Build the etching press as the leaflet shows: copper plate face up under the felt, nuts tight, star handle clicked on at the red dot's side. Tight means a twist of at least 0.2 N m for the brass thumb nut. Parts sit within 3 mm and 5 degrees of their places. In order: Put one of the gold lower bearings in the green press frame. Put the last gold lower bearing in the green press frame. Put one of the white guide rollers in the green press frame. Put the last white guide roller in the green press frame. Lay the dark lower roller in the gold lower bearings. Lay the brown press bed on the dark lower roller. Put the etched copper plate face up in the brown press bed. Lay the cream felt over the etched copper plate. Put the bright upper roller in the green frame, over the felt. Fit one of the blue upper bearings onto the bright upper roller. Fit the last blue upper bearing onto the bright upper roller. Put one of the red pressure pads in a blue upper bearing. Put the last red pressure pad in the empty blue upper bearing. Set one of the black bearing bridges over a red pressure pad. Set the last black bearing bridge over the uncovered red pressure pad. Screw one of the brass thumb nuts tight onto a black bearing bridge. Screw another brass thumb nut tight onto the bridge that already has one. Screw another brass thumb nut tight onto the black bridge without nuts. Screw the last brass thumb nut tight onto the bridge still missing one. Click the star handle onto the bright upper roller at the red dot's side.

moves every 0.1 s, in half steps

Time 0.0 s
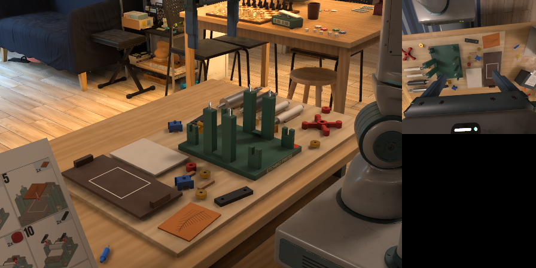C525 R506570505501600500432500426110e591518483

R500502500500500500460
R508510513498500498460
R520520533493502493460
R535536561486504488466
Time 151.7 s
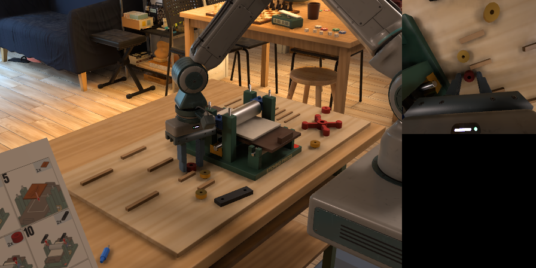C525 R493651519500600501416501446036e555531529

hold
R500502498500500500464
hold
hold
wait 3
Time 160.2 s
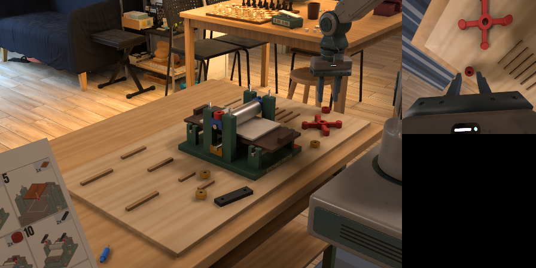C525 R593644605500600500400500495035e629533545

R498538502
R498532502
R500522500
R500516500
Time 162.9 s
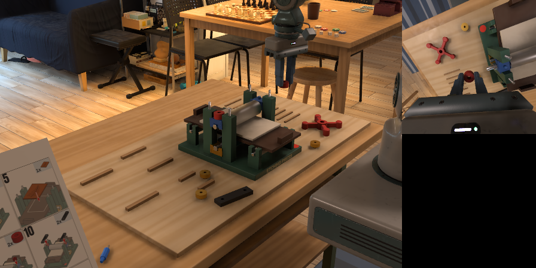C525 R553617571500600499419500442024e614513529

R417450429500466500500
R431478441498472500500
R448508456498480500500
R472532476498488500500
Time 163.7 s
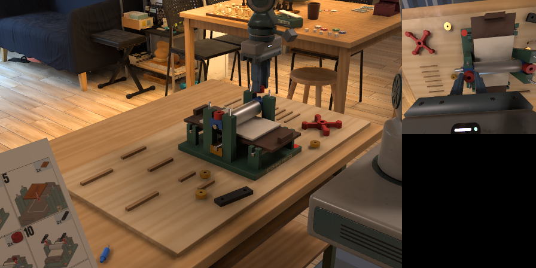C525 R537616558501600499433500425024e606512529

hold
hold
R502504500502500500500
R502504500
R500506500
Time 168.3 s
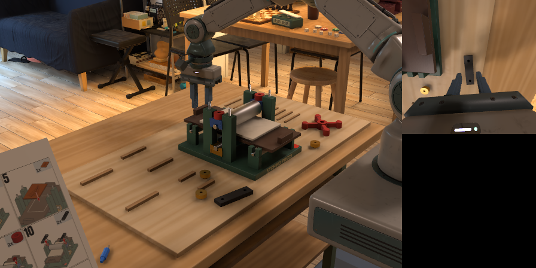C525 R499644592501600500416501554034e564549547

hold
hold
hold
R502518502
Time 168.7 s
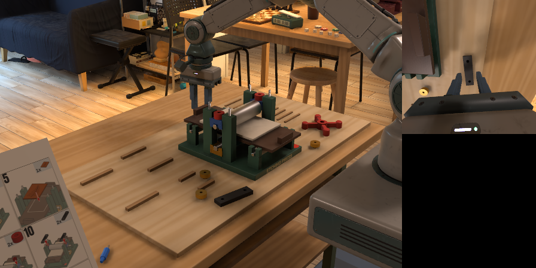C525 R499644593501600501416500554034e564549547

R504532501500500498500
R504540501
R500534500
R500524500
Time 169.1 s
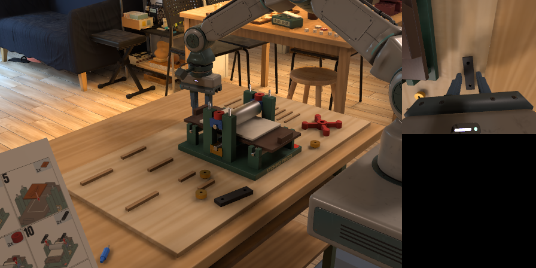C525 R499650593502600500416501554034e563552548

R500518500
hold
hold
hold
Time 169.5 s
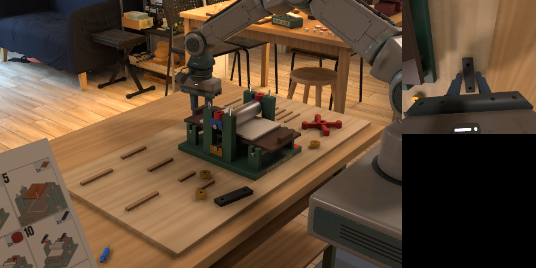C525 R499652593501600501416501554034e563553548

R500502500500500500466
hold
hold
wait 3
R502480500
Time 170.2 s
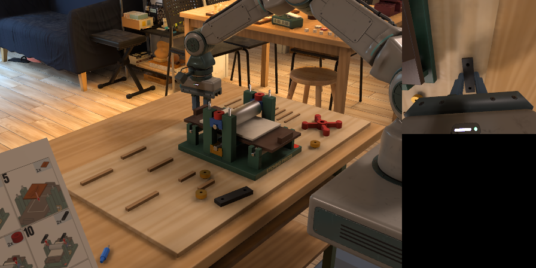C525 R499652593501600501416501554023e563553548

R502456500
R503430495500496502500e522452488
R509420490500490500500e528446485
R518414485500482500500e536438484
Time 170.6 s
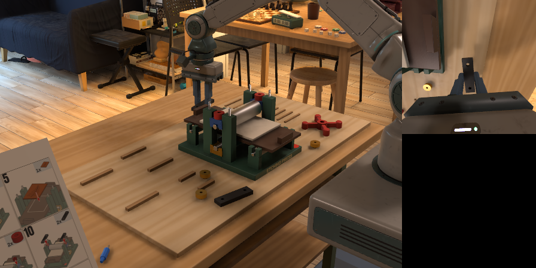C525 R500640592501600501414500552023e566546547

R524416476500474500500
R533420468500464500500
R542424460498454498500
R556426450498440498500
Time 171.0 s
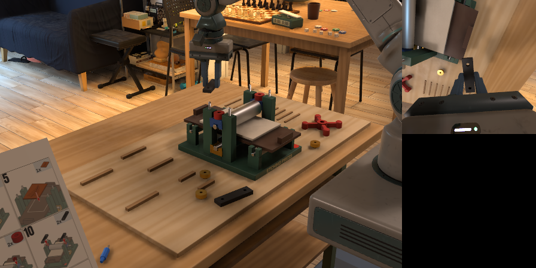C525 R507622585501600501403501525023e575532542

R567426440498428500500e583422463
R576432432500420500500e590424456
R577444430500418500500e589430452
R579456428500416498500e585438449
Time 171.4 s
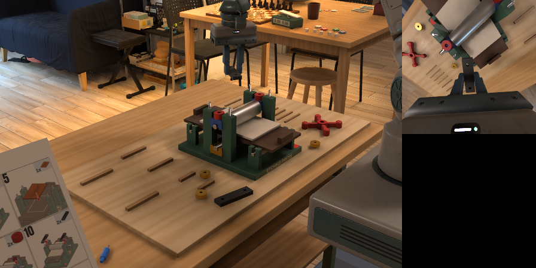C525 R522609572500600501404500471023e592518534

R577466430498418498500
R572490435498424498500
R562514445498434500500
R541534465500456500500
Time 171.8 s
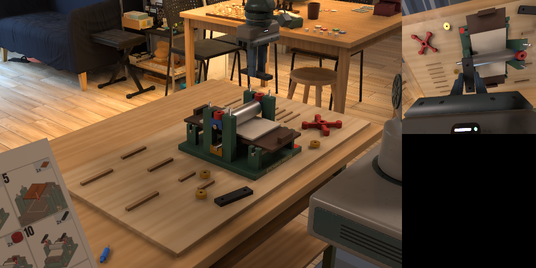C525 R535607560500600501427500432023e605509525

R520538484500480500500
R503528495
hold
R500502500500500500500
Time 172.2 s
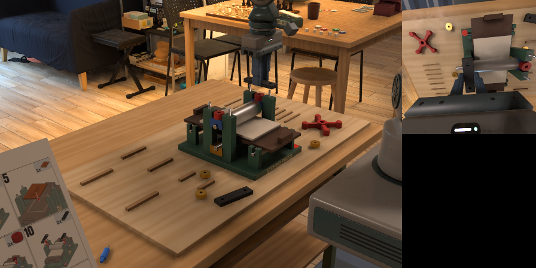C525 R537612558500600500433500426023e606510526

hold
R500502500
hold
R500502498
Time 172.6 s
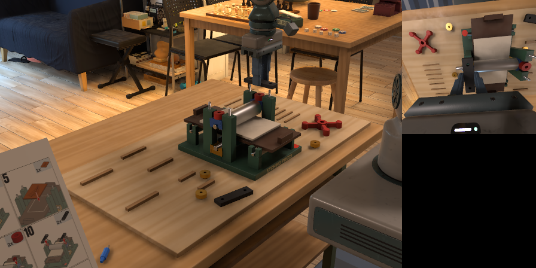C525 R537612558500600500433500426023e606510526

R500504500498500498500
R500508500
R500510500
R500510500
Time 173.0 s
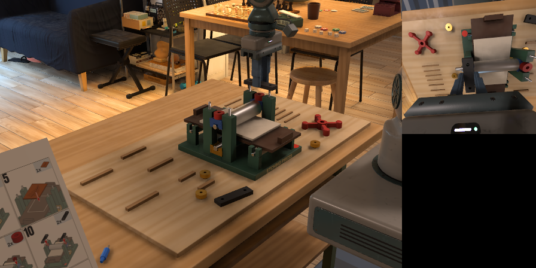C525 R537614558501600499433500426023e606511527

R500508500
R500508500
R500508500
hold
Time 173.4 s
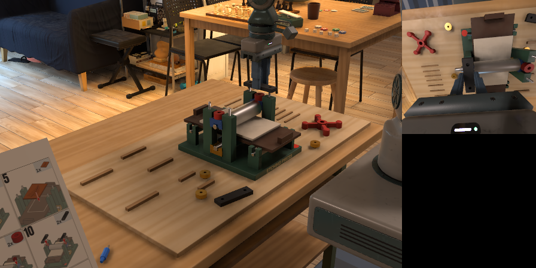C525 R537615558501600499433500426023e606511527

hold
hold
R500508500e506502501
R500514500e505504505
R500518500
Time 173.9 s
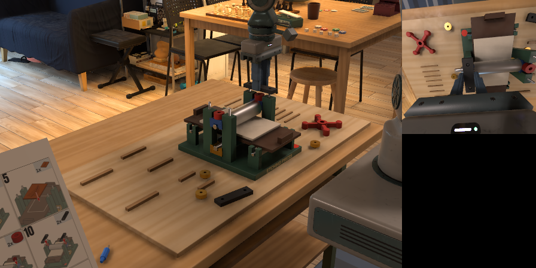C525 R537616558501600499433500426023e606512529

R500516498
R500512498
R500508500
hold
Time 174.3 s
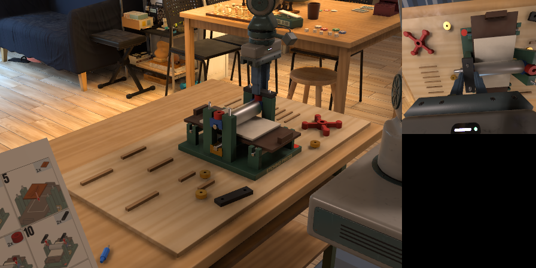C525 R537618558501600499433500426023e605513530

hold
hold
R500502500500500500510
R500502500500500500507
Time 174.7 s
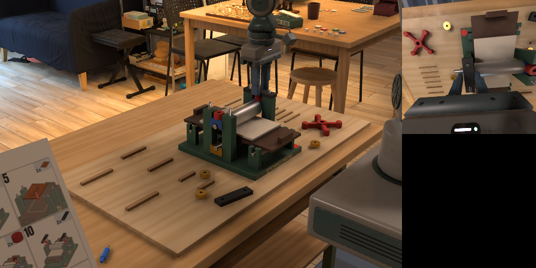C525 R537618558501600499433500426028e605513530

hold
hold
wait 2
R499478496500498500500
R498458486500492500505
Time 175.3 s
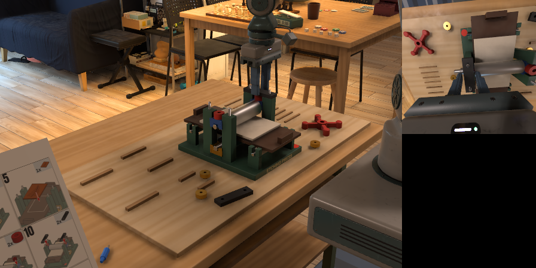C525 R537618558501600499433500426030e605512529

R488458451502474502500
R477480415500454500500e502476467
R466500386500438500500e496484474
R465510376500432500500e487488482
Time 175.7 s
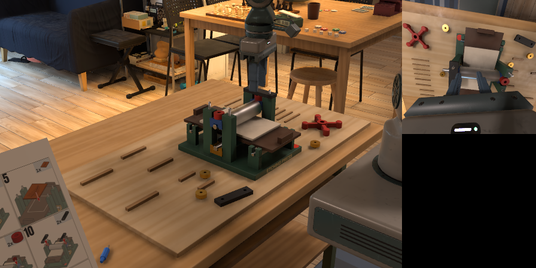C525 R533611544500600500456500410035e606508523

R464514370500430500500e480490487
R464514370500430500500e472496493
R464520372498430500500e464502500
R464528374498432500500e450508506
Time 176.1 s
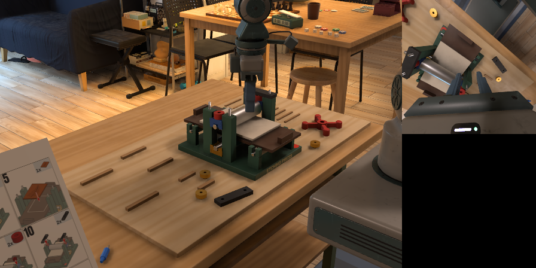C525 R527614518500600500504500400035e599507522

R465540378500436500500e435516511
R467552388500440500500
R474564407498450500500
R480572428498460500500
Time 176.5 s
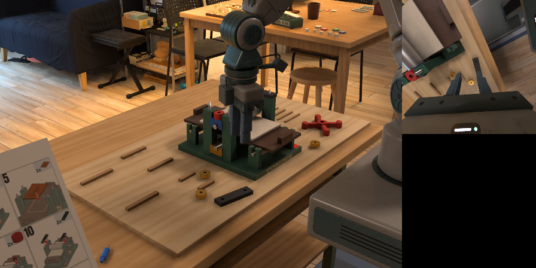C525 R521622498501600501541500409035e584512524

R485582450500472500500
R488586464500480502500e424538509
R494580479e439538510
R498566490498496500500e457530507
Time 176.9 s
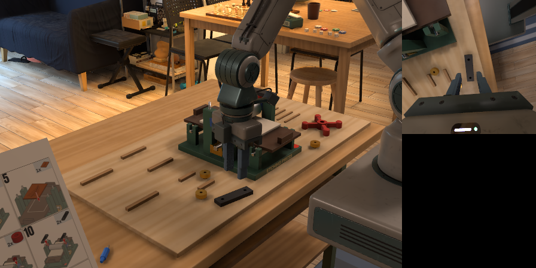C525 R518639487500600500558500418035e567520527

R500538498500498500500e480514501
R500516498
hold
hold
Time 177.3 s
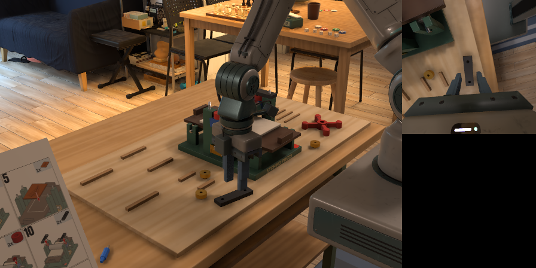C525 R518644487500600500558500419035e564523527

hold
R498516500500502500500
R498530500
R498536498
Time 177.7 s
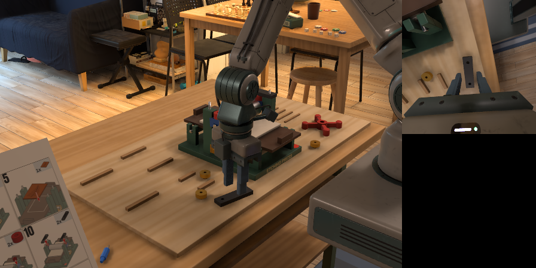C525 R518648487500600500558500418035e562524527

R500530500
R500524500
R500518500
hold
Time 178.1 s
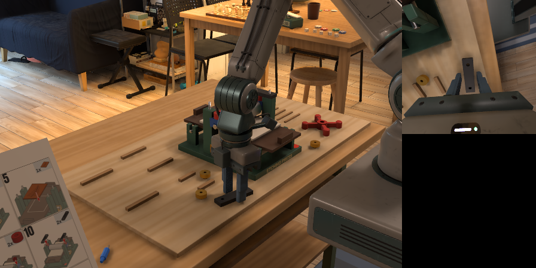C525 R518651487500600500558500418035e558527527

hold
hold
hold
R500502500500502500465
hold
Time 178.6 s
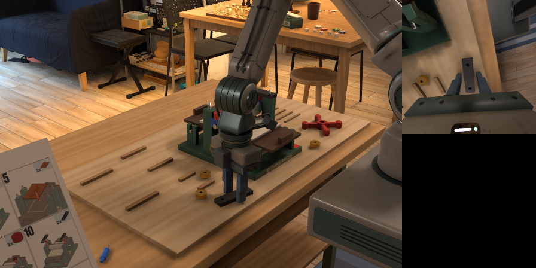C525 R518652487500600500557500418023e558527527

hold
hold
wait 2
R500480500
R500454502
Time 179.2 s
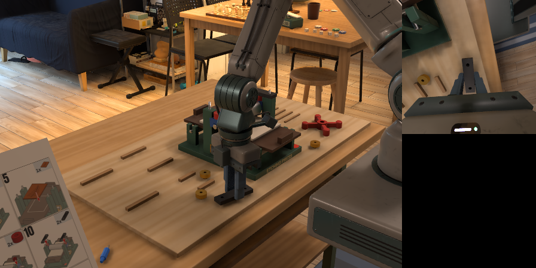C525 R518649487500600500557500418023e559526527

R499428506500506500500e562456497
R498416514498512500500
R496412525498522500500
R494416538500534500500
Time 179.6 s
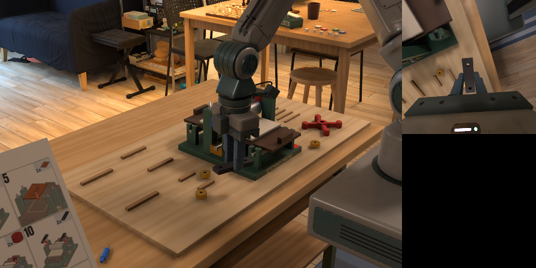C525 R517634490500600500550500414023e572517526

R493420552500548500500
R489424567500560498500e566464481
R487432579500572500500e555470480
R485440588500582500500e543474478
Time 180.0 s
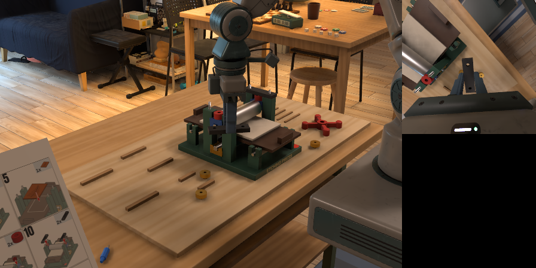C525 R515617504500600500505500400023e584510522

R486452594500586500500e529478479
R486462594500586500500e517486483
R487474589500582500500e506492489
R488484581500574500500e499498494
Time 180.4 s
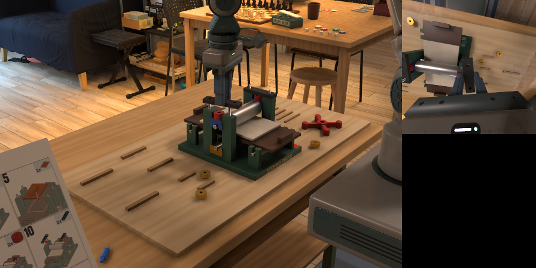C525 R512610523500600499449500414023e588507519

R492504558502552500500e492504503
R494520534502530500500e491508508
R498520513500512500500e492504503
R498510502500504500500e500498498
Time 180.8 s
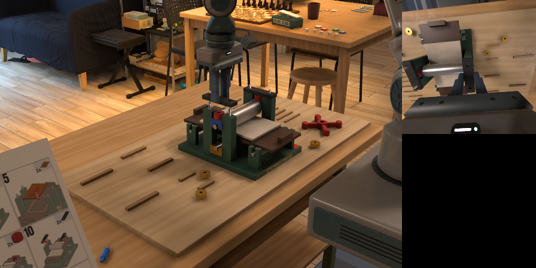C525 R511612529501600500433500426023e586509521

R500502500
hold
hold
R502504500
R502506500500498500500
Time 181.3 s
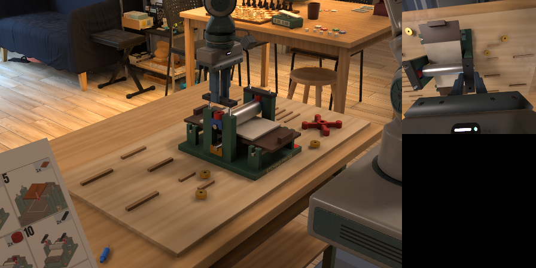C525 R511612529501600500433500426023e586509521

R500508500
R500508500
R500508500
R500510500
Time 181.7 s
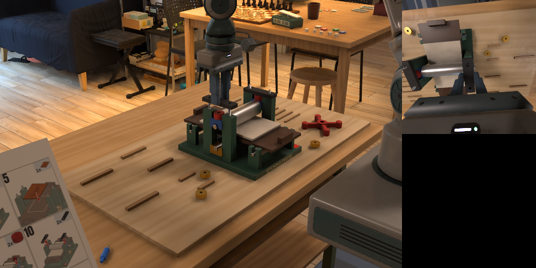C525 R511613529501600500434500425023e585509521

R500510500
R500508498
hold
R500502500
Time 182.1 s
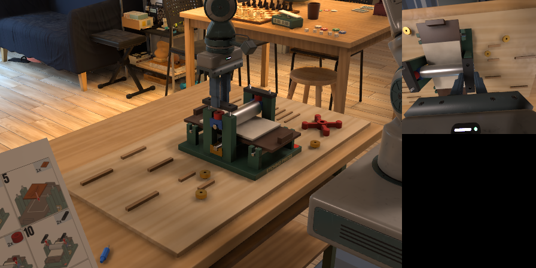C525 R511615529501600500433500425023e585510522

hold
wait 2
R500510500
R500516500
R500518500
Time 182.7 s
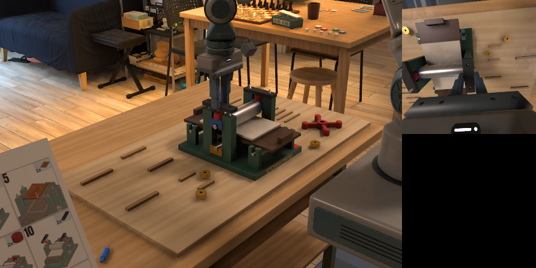C525 R511616529501600500433500425023e584510522

R500514500
R502512500
R500508500
R500504500
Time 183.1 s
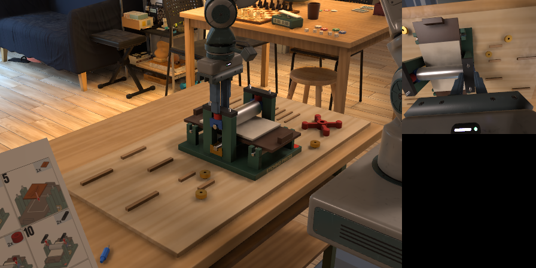C525 R511618529501600500434500425023e583511523

R500502500
hold
R500502500
hold
R500502500500500500510
R500502500500500500507
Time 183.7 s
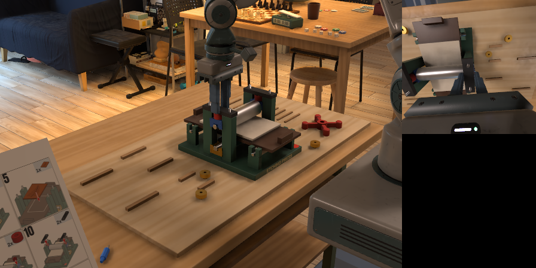C525 R511618529501600500434500425034e583511523

hold
hold
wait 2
R500478498
R496456489500496500506
